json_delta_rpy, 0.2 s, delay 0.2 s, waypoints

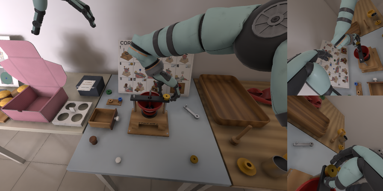R 526 -83 174, 0 0 -100, -40 -92 0, 31, tips 12 18 104, 20 62 106, 5 61 105. L 516 200 410, 1 0 -100, -50 87 0, 81, tips 13 25 95, 18 -104 95, 3 -104 96. Base. Camera 181 3 500, 73 1 -68, 1 -100 0

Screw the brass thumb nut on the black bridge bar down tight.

{"right": {"position": {"x": -0.6, "y": -0.7, "z": 0.6}, "rotation": {"roll": 0.0, "pitch": 0.1, "yaw": 26.0}, "thumb": {"thumb_x": -0.1, "thumb_y": -0.3, "thumb_z": 0.1}, "index": {"index_x": 0.0, "index_y": -0.5, "index_z": -0.3}, "middle": {"middle_x": 0.0, "middle_y": -0.2, "middle_z": -0.2}}, "left": {"position": {"x": -0.2, "y": -0.5, "z": 0.2}, "rotation": {"roll": 0.2, "pitch": 0.0, "yaw": 0.1}, "thumb": {"thumb_x": -0.4, "thumb_y": 0.0, "thumb_z": -0.3}, "index": {"index_x": -0.1, "index_y": 0.0, "index_z": 0.0}, "middle": {"middle_x": 0.1, "middle_y": 0.0, "middle_z": -0.1}}, "base": {"forward": -0.7, "left": -0.8, "turn_left": 0.0}}
